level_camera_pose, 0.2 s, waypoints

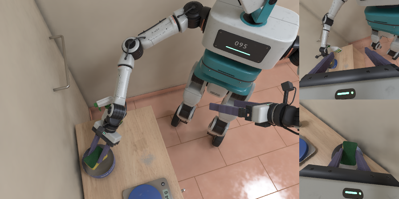R -244 977 279, -43 73 -53, -77 0 64, 50. L 285 665 380, -54 65 54, 84 42 34, 128. Camera 1089, 1 86 52, 100 -1 0
R439744320457573447423500564050 L571666345446565554584542534128

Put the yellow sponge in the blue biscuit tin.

R439748319453573450427500568048
